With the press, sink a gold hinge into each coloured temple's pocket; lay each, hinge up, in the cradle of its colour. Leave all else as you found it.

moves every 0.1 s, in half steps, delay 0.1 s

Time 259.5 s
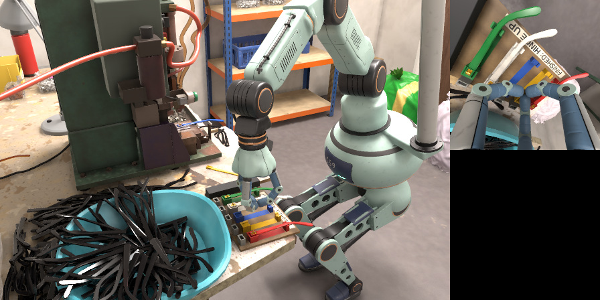C529 R517639429506599488554487417005t500489632i509505632m491505632e560543501

R484500550508536501500
R484500550508536501500
R486498551508536501500
R484498550506536501500
R484500550506536501500
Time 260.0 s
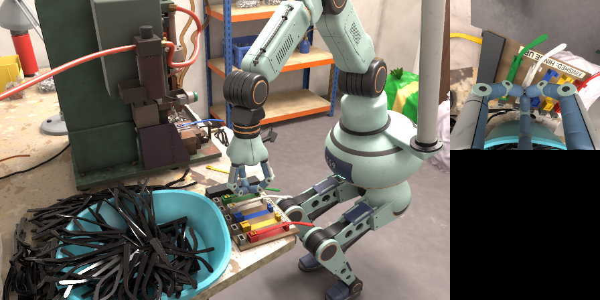C529 R513639443501600493523493403005t500489632i509505632m491505632e561538507

R484498550508536499500
R484500550508534499500
R485502542506530501500
R488506533506524501500
R494508519504514500500
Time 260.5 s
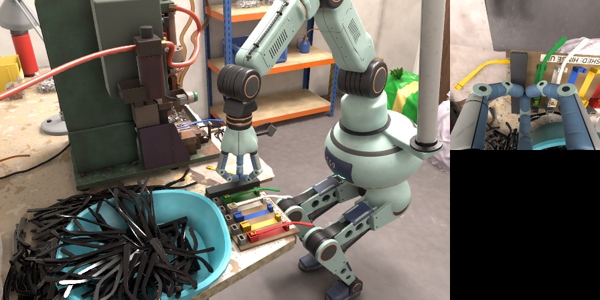C529 R509639456500600498492498400005t500489632i509505632m491505632e561535512

R497510508502506500500
R500506502
hold
hold
R500506500
R500510500500498500500
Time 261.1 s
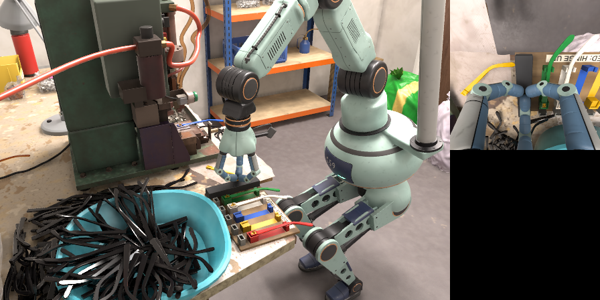C529 R508640457500600500488500401005t500489632i509505632m491505632e560535512

R500510500
R500508500
hold
hold
Rt500503498i496498498m504498498
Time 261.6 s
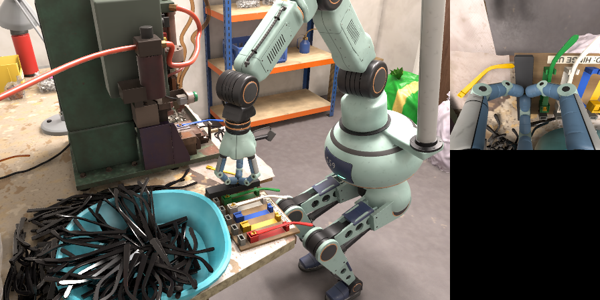C529 R508642457500600500488500401005t500489633i509505632m491505632e560536512

Rt500501499i499499499m501499499
Rt500499500i501501500m499501500
Rt500496500i503502500m497502500
Rt500494500i505503500m495503500
Rt500494500i506503500m494503500
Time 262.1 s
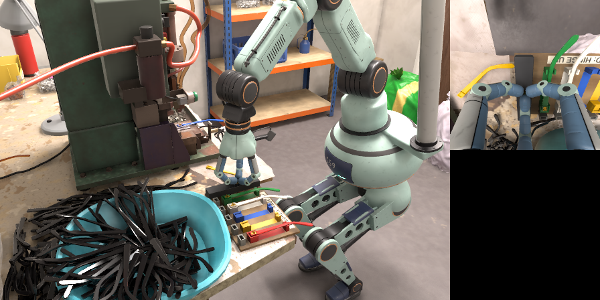C529 R508643457500600500488500401007t500488632i509505632m490506632e560536512

hold
hold
hold
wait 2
R500494500
R500488500
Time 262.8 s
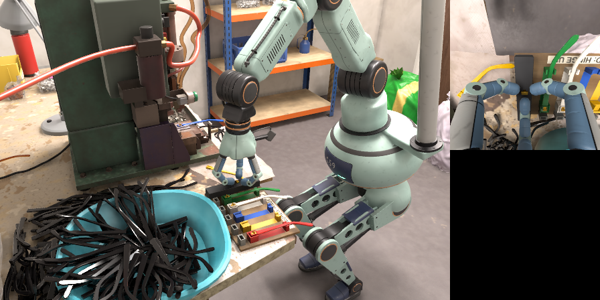C529 R508643457500600500488500401019t500482632i515508632m484509632e560536512

R500486500
R500488500
R500492500
hold
hold
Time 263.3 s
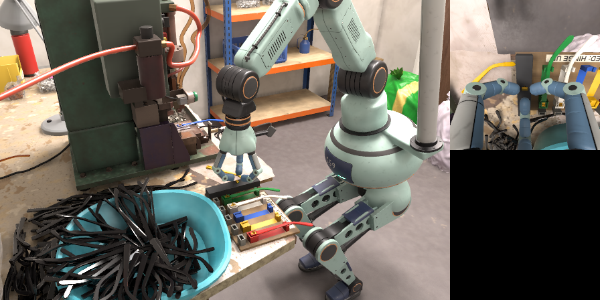C529 R508640457500600500488500401019t500482632i515508632m484509632e561535513

hold
R500500500500506500500
R498500500500516500500
R498502498500530500500
R496502498500544500500
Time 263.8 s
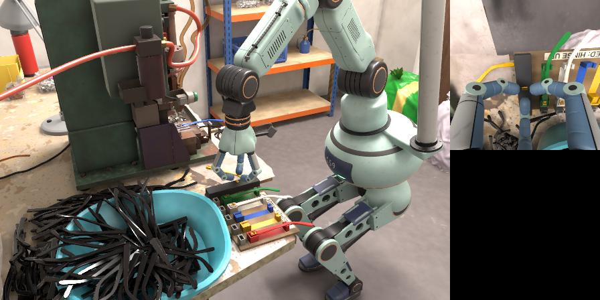C529 R508640457500600500480500402019t500482632i515508632m484509632e561535513

R496500498500552500500
R496500500500550500500
R498500500500538500500
R498500500500526500500
hold
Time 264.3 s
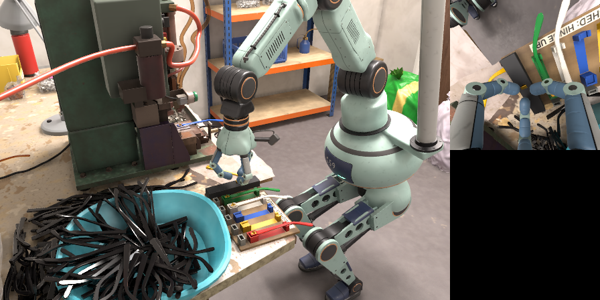C529 R507640457500600500443500418019t500482632i515508632m484509632e560536512

hold
R500500500500500500500
hold
R500500502
R497502512
R491504521
R492508519i500501500
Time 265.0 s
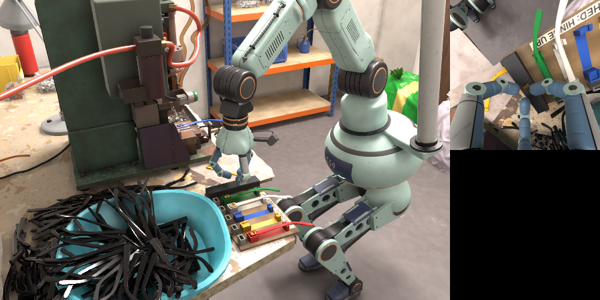C529 R507640459500600500440500420019t500482632i515508632m484509632e560536512

R494510513
R497510506
R500506502
hold
Ri501500501
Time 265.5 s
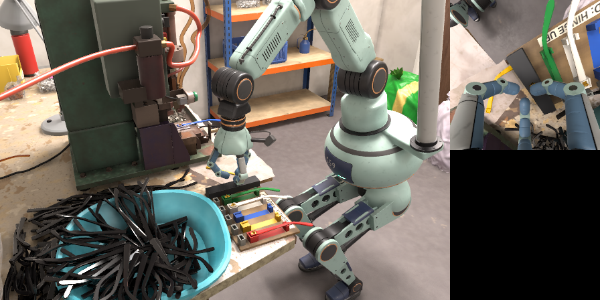C529 R506642461500600500440500420020t500482632i515509632m484509632e559536513

hold
hold
R498502500
R496502498
R496502498
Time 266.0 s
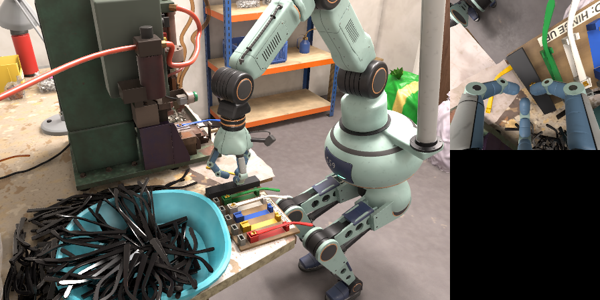C529 R505642461500600500440500420020t500482632i515509632m484509632e559536513

R496502498i501501502
R496502498
R494502497
R494502497i502502502
R494500497
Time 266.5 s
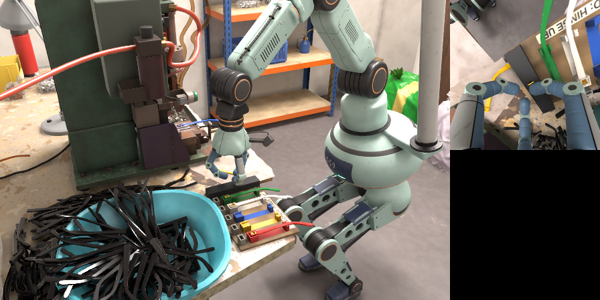C529 R504642460500600500440500420019t500482632i515508632m484509632e558536513

R496498500
R498492498
R505490495i499500499
R511490489i499499499
R516492486
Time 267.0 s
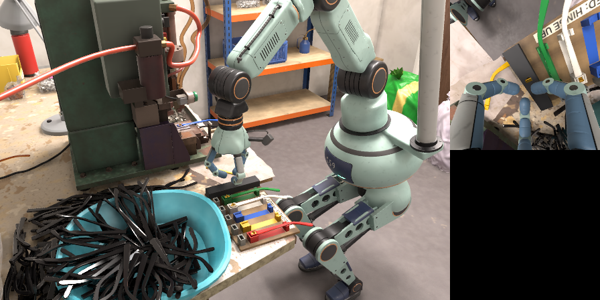C529 R504640459500600500440500420021t500482632i516510633m484509632e559536513

R518496486
R511500491
R504500497
hold
hold
R505500511500502500500
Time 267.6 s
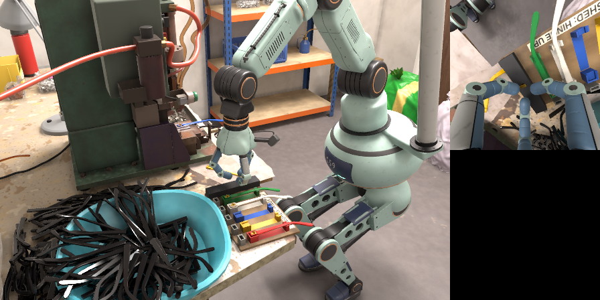C529 R507640457500600500440500420020t500482632i516509633m484509632e560536512

R509502521
R513504528500502500500
R513508526
R508512517
R501514506
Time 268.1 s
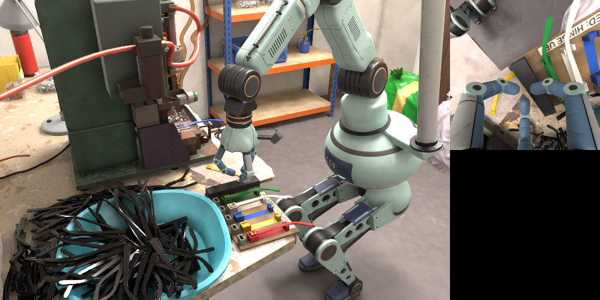C529 R510641462500600500439500421020t500482632i516509633m484509632e562533515

R498512500
R496508498
R494504497
R494500497
R494496497
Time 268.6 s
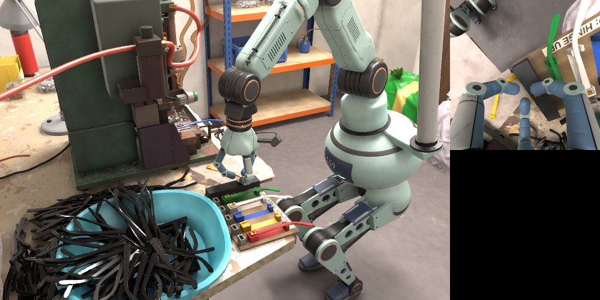C529 R509643463500600500439500421020t500482632i516509633m484509632e561534514

R494496499
R494496499
R494496497
R496494498
R496492498
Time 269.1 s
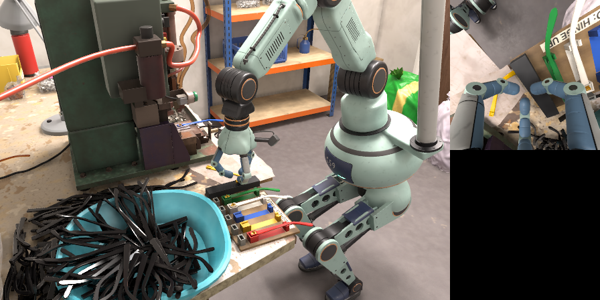C529 R508642462500600500439500421020t500482632i516509633m484509632e560535514

R497490490
R496490481
R495492477
R495496477
R498498486
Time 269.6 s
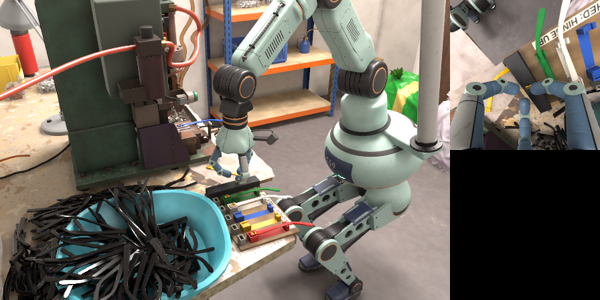C529 R507640459500600500439500421020t500482632i516509633m484509632e560536513

hold
hold
R497502512498502500500
R493504523498504500500
R495508522
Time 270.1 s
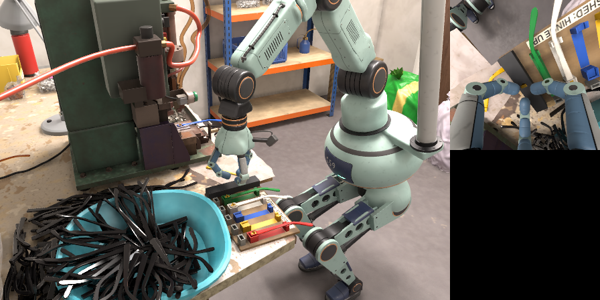C529 R506640458500600500439500421020t500482632i516509633m484509632e559536512

R498510516
R499510508
R500508502
hold
hold
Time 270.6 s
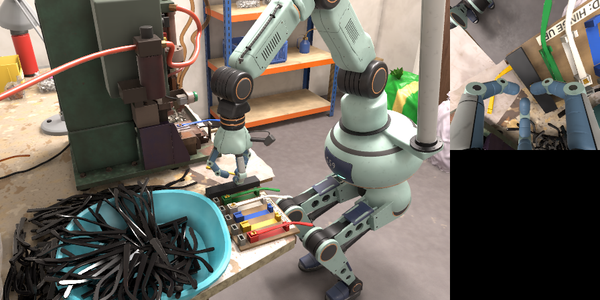C529 R505642461500600499438500422020t500482632i516509632m484509632e559536514

hold
R490502497i500501501
R483504494
R485502494
R488500497
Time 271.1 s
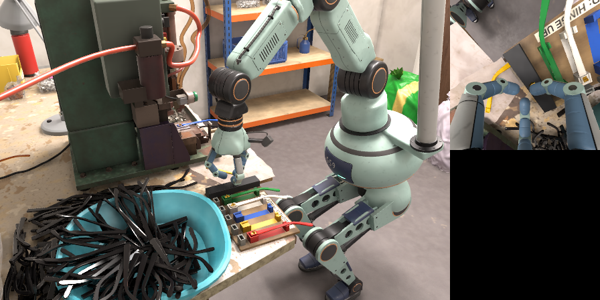C529 R503642460500600499438500422019t500482632i515508632m484509632e558537513

R494494497i502501501
R498486498i501500500
R505488491
R510494483
R512496481
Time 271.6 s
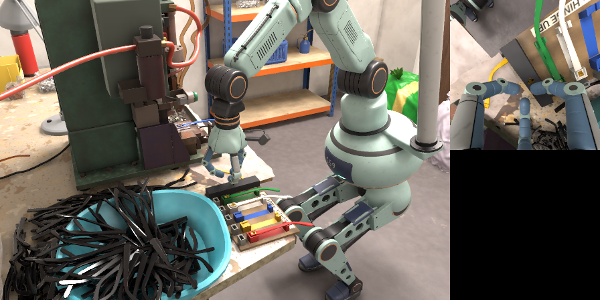C529 R502640459500600499438500422020t500482633i516509633m484509632e558537512

R510498487
R505498495
R502500498
hold
hold
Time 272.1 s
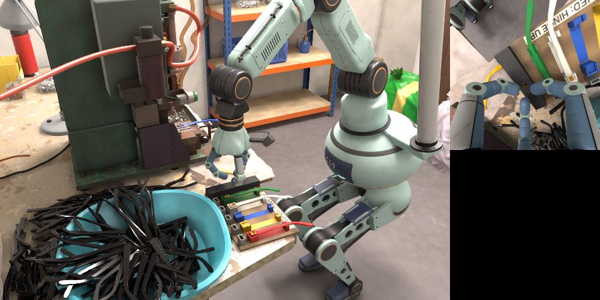C529 R505640456500600500438500422020t500482633i516509633m484509632e559537511

R497502512500504500500
R493504521502506500500
R495508522
R496510514500502500500
R497510508500502500500
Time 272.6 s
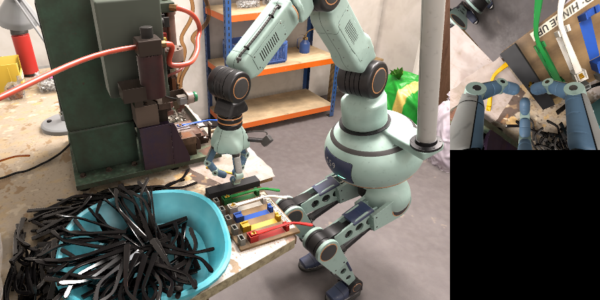C529 R504641460500600500435500424020t500482633i516509633m484509632e558537512

R500508502
hold
hold
hold
R492502497
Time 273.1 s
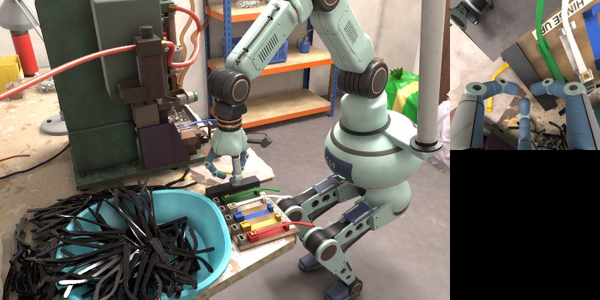C529 R503642461500600500435500424020t500482633i516509632m484509632e558537513

R485504494
R483502494
R486500496
R494492499
R500486498
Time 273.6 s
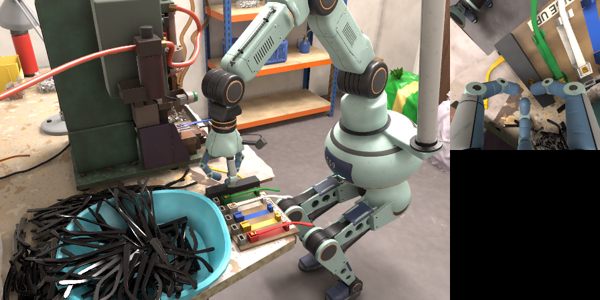C529 R500642459500600500435500424020t500482633i516509632m484509632e556539511

R505486491
R508492483
R510496483
R510498487
R507498493
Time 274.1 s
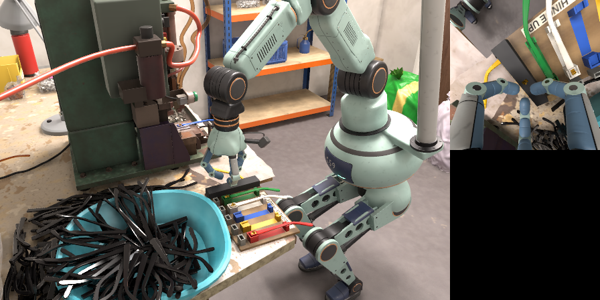C529 R502640456500600500435500424020t500482633i516509632m484509632e557538511

hold
R500500500
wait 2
R500496504
R499492512500496500500
R496490532500490500500
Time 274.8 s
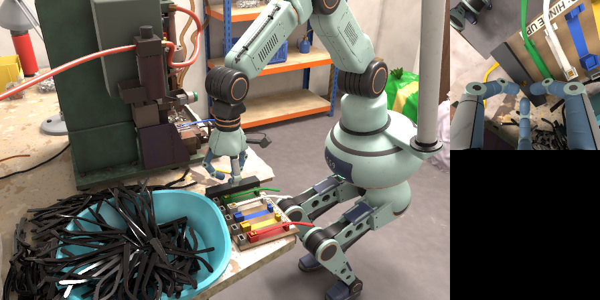C529 R502639456500600500435500424020t500482633i516509632m484509632e558538511

R494490552500484500500
R493494570500480498500
R493500576500478498500
R492508567500480500500
R495516556500484500500
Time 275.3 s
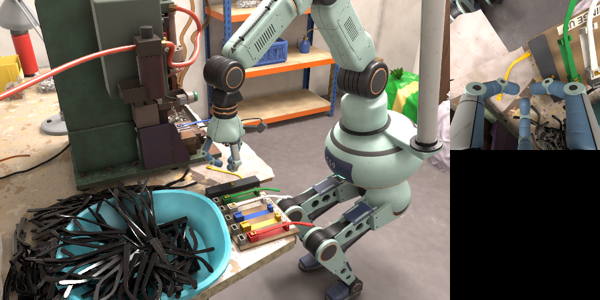C529 R501638470501600500447500415020t500482633i516509632m484509632e560533518

R496524534502490500500
R498532514
R500528504
R500518500500500500500
R500510500
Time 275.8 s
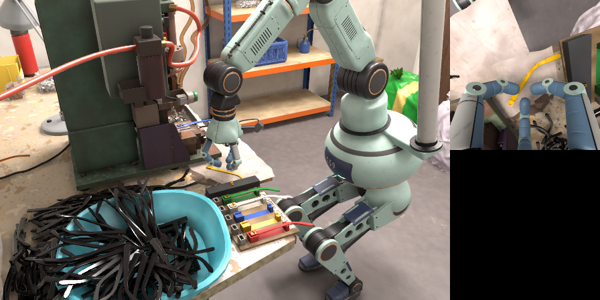C529 R500644479501600500454501411020t500482633i516509632m484509632e558533520

R500504500
hold
hold
R500508500500498500500
R500514498
R500518498498498500500
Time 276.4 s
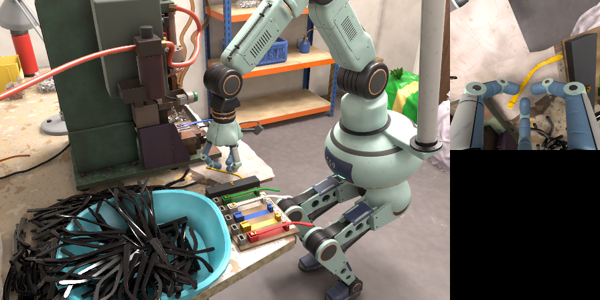C529 R500646479501600500455501411020t500482633i516509632m484509632e558534520

R500516498
R500512500
R500508500
hold
hold
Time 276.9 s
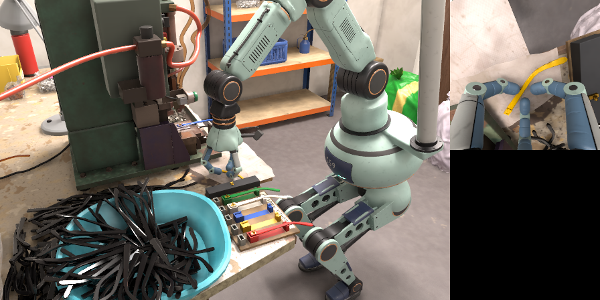C529 R500650478501600499456500410020t500482633i516509632m484509632e556535519

hold
Rt500505500i496498500m504498500
hold
Rt500505500i496498500
Rt500504500i496498500m504498500
Rt500499500i496497500m504497500
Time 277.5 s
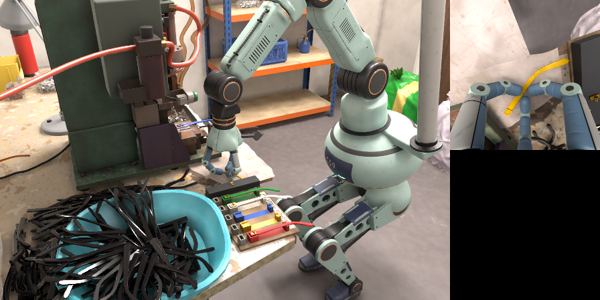C529 R500650478501600499456500410012t500486633i512507633m488507632e556535519

Ri501500500m504497500
Rm504497500
Ri502501500m502498500
Rt500503499i496497498m502498498
Ri495497498
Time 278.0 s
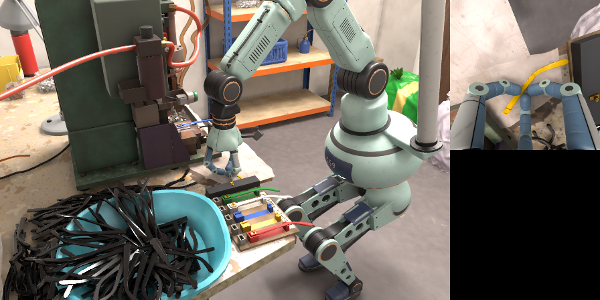C529 R500650478501600499456500410009t500485633i512507633m492505633e556535519

hold
Ri498498499
Rm500497498
Ri500498499
hold
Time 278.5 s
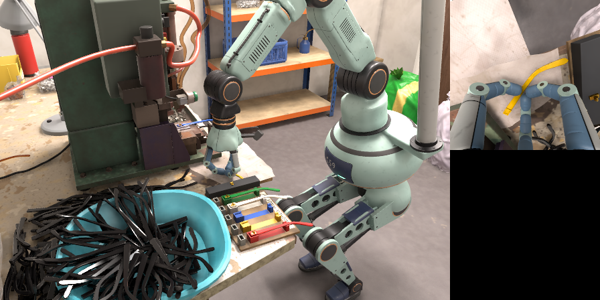C529 R500650478501600499456500410006t500485633i508506632m493506632e556535519

hold
R500498500
R500494500
R502486500
R506478503
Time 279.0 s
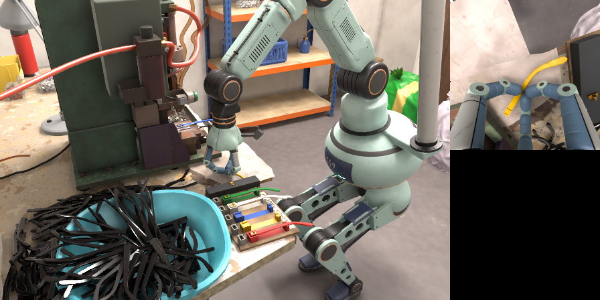C529 R500649478501600499456500410006t500485633i508505631m493505631e557535519

R513468506
R521462509t500503497i501499500m499498500
R525458507500498500500
R526460499500494500500
R527472477502488498500
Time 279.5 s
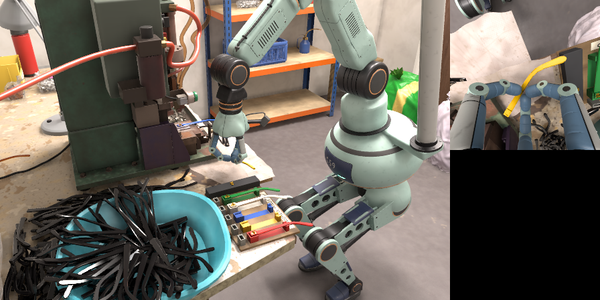C529 R505639480500600499457499410006t500485633i509505631m493505631e563529523

R526484455502480500500
R526494435500472500500
R525498427500468500500
R524500420500466500500
R524502420498468500500
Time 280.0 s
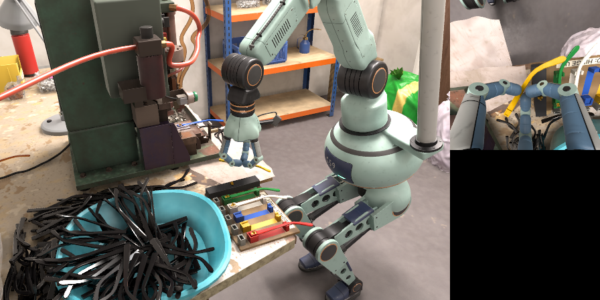C529 R512636465500600500479500402007t500485633i509505631m493505631e565529519

R524502420498466500500
R524502420500466500500
R524502420500468500500
R524500420498466500500
R526500421498466500500
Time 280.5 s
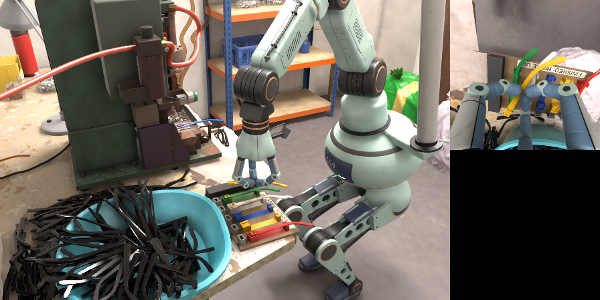C529 R519636443500600500511500401007t500485633i509505631m493505631e564536508

R523502424500468500500
R521506428500470500500
R519510440498474500500
R513516459498482500500
R507522479
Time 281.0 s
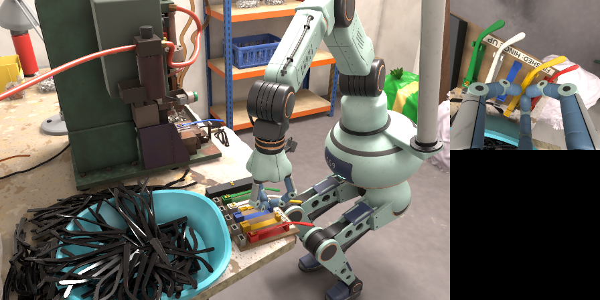C529 R524638424500600500537500407007t500485633i509505631m493505631e564544496

R501520492500498500500
R500514500
R500506502
hold
hold
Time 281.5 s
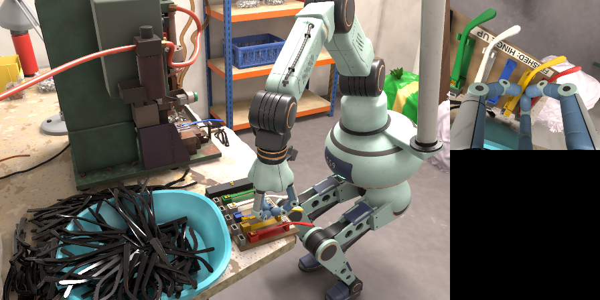C529 R525641423500600500539500408007t500485633i509505631m493505631e563547493

R500504498510502503500
R502508496519504506500
R505514495522504505500
R502512496516504504500
R500512498510502503500
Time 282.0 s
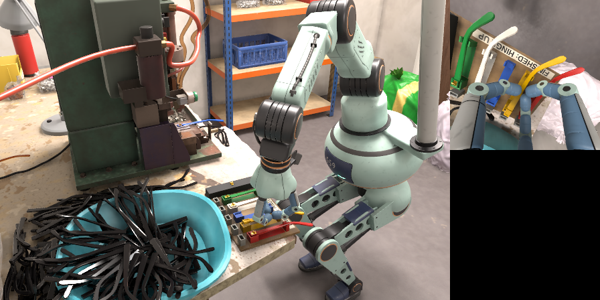C529 R525643423498599513537513408007t500485633i509505631m493505631e564551488

R502510498
hold
R500502500
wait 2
Rt500502499m500499500
Rt500500501i499500500m501500500
Rt500498500i502501500m498501500
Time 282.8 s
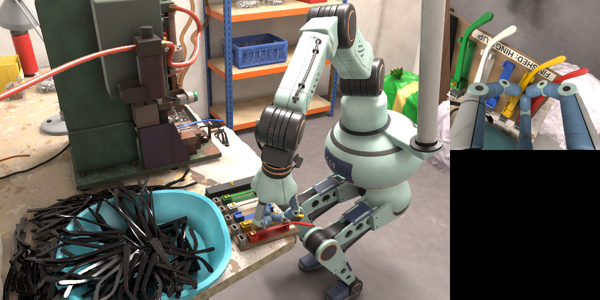C529 R525645423496599516536516408007t500485633i509505631m493505631e564554486

Rt500495500i504502500m496502500
Ri505503500m495503500
Rt500498499i505503500m495503500
Rt500500499i504503501
Rt500501500
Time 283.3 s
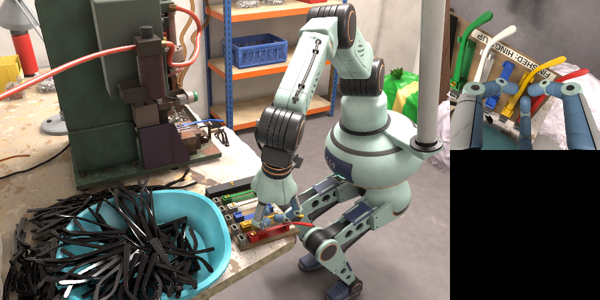C529 R525645423497599516536516408016t500480633i513507631m488508631e564554486

Ri501500500
Rm499501501
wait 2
R500494500
R500486500498500500500
R500476500492498497500i500501501m498501501
R500472502484496496500
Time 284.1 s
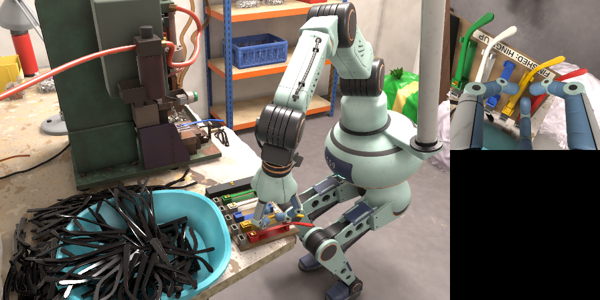C529 R525643422497599515536515408019t500481633i515508631m486509632e564553487

R500474502478496495500i501501501
R500478504480496496500m499500500
R498486502488498499500
Rm499500500
hold
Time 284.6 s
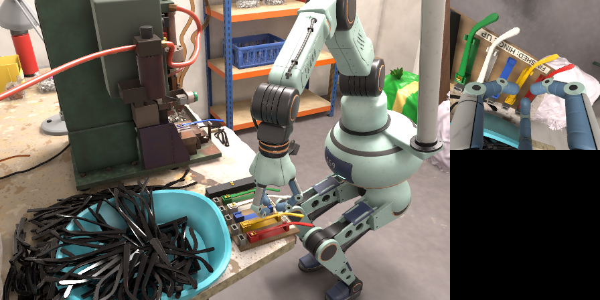C529 R525637423499600500539500408021t500481633i516509632m485510632e564545494

hold
R490502517500496498500t500501500
R477502538500492498500t500505498i494497497m505496497
R462502562500490500500t500503500i498499500m502498500
R452504579500488500500t500505497i492496496m507496496
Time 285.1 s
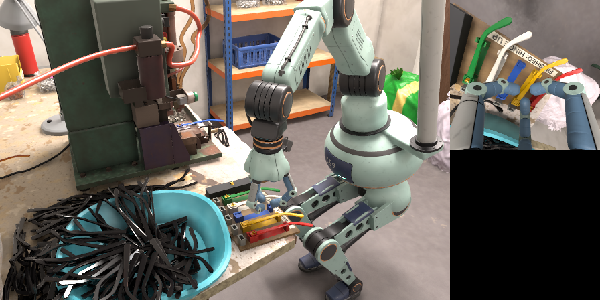C529 R522638428500600500543500410016t500484632i514508631m486508631e563544497

R447504586500486500500t500499501i501501501m499501501
R445506588500484500500t500499501m499501502
R450506582500486498500
R455506573502488500500
R470508551502492500500i500500501
